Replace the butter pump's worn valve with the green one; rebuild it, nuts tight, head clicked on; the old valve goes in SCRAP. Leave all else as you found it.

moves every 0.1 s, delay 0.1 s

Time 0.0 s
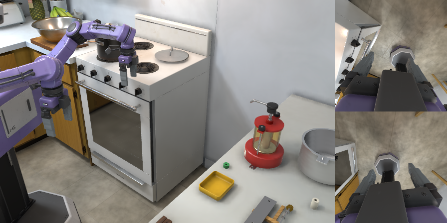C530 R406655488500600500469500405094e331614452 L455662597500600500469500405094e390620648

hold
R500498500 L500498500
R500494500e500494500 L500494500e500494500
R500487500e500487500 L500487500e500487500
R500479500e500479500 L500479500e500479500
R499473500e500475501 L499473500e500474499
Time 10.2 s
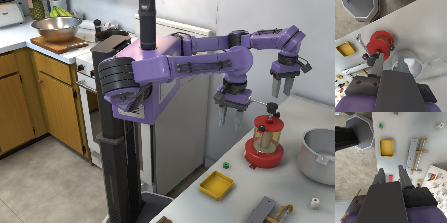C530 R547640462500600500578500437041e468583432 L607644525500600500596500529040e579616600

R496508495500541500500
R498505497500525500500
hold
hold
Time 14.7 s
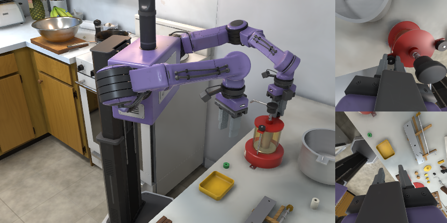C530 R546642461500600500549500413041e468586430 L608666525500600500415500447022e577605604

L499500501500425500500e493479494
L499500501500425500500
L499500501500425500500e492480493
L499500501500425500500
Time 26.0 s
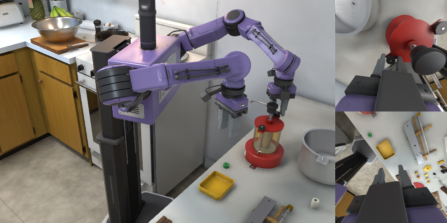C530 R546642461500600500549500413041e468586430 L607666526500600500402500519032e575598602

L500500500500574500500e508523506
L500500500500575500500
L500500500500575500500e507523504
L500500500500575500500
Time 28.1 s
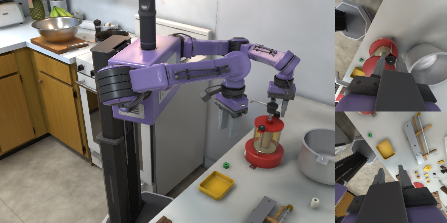C530 R546642461500600500549500413041e468586430 L608666526500600500597500477023e580625604

L499500500500453500500e500487501
L499500500500436500500
L499500500500428500500e499482502
L499500500500426500500
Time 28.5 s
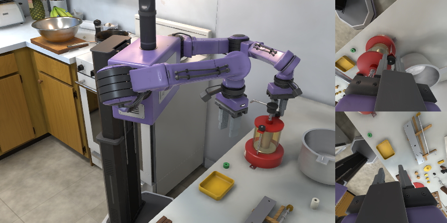C530 R546642461500600500549500413041e468586430 L607666526500600500596500530023e580619604

L500500500500425500500e498481501
L500500500500425500500
L500500500500425500500e497481499
L500500500500425500500
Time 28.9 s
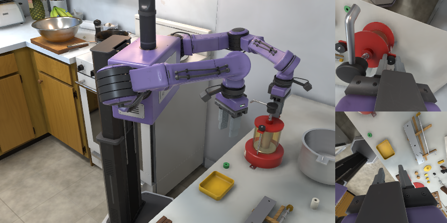C530 R546642461500600500549500413041e468586430 L607666525500600500538500592023e579612604

L500500501500425500500
L500500501500425500500e495479498
L500500501500425500500
L500501501500425500500e495482496
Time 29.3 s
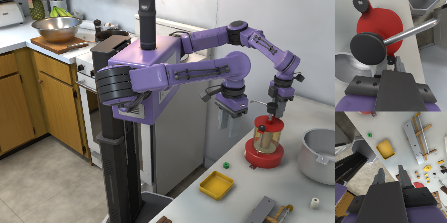C530 R546642461500600500549500413041e468586430 L607666525500600500453500588023e577605604

L500501501500425500500
L500501501500425500500
L500501501501425500500e491478493
L499501501501425500500
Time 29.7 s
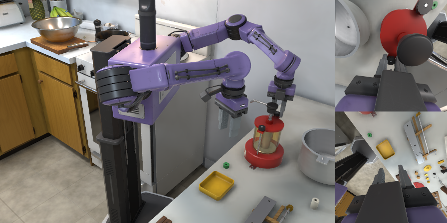C530 R546642461500600500549500413041e468586430 L607666525500600499402500520023e575598602

L499501502501425500500e490480491
L499501502500425500500
L499501502501426500500
L499501502501426500500e487480487
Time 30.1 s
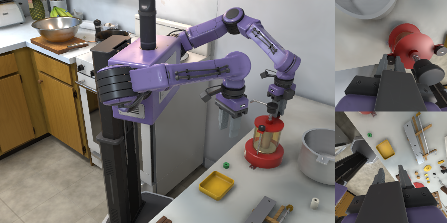C530 R546643461500600500549500413041e468586430 L608666525500600499422500437023e571590598

L499501501501425500500
L498501501500425500500
L498501501500425501500e484482483
L498501501500425501500
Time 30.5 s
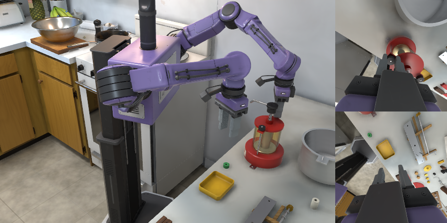C530 R546642461500600500549500413041e468586430 L608666525501600500499500400023e566583593

L498501501500425501500e484486482
L498501501500426500500
L499501501501426500500
L499501500501426500500e482489477
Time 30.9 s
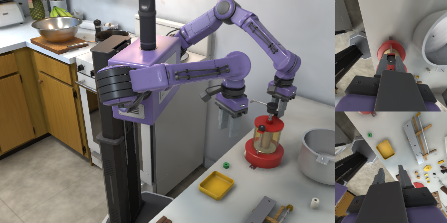C530 R546642461500600500549500413041e468586430 L608666525500600499576499435023e560578587

L499501500501429500500
L499501500500449500500e485494481
hold
hold
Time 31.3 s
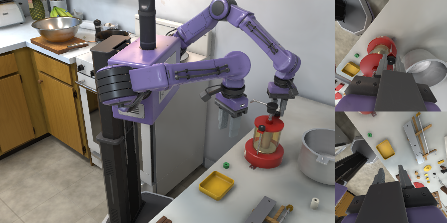C530 R546642461500600500549500413041e468586430 L607666526500600500600500504023e554576580

hold
hold
L499501500500502500510
L499501500500506500509
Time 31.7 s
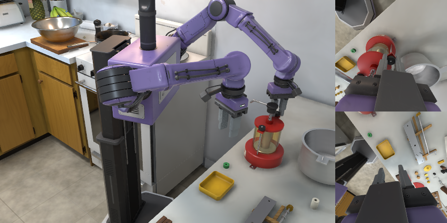C530 R546642461500600500549500413041e468586430 L607666526500600500600500508023e554576580

L499501500500526500500
L500500500500548500500
L500500500500565501500e518508520
L500500500500572501500
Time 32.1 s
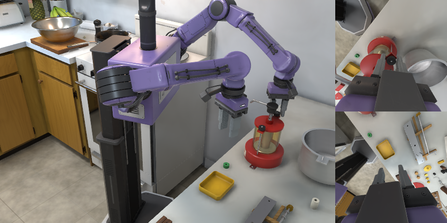C530 R546642461500600500549500413041e468586430 L607666525500600500597500474032e557577584

L500500500500574500500e521513523
L500500500500574500500
L500500500500575500500
L500500500500575500500e518518519
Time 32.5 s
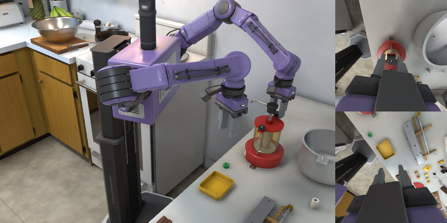C530 R546642461500600500549500413041e468586430 L607666525500600500543500410032e564581591

L500500500500575500500
L500500501500574500500
L501500501500574500500e515520516
L500500500500574500500
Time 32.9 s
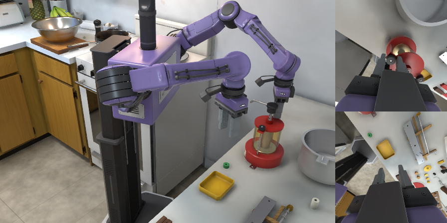C530 R546642461500600500549500413041e468586430 L607666526500600500457500409032e569587596

L500500500500575500500e514523514
L500500500500575500500
L500500500500575500500
L500500500500574500500e510522509
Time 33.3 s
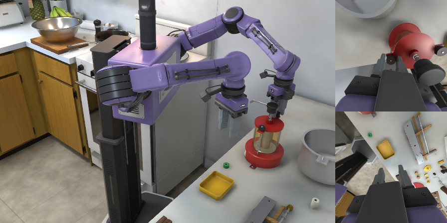C530 R546642461500600500549500413041e468586430 L607666526500600500403500475032e573595601

L500500500500574500500
L500500500500574500500e510525507
L500500500500575500500
L500500500500575500500
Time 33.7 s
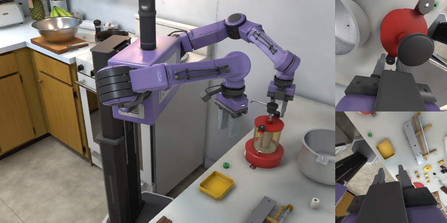C530 R546642461500600500549500413041e468586430 L607666525500600500419500558032e577603603

L500500500500575500500e506522505
L500500500500575500500
L500500501500575500500
L500500501500575500500e504522503
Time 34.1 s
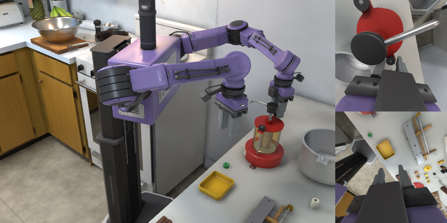C530 R546642461500600500549500413041e468586430 L607666525500600500494500600032e579610604

L500500500500575500500
L500501500500574500500e503524502
L500500500500574500500
L500500500500574500500e502521499
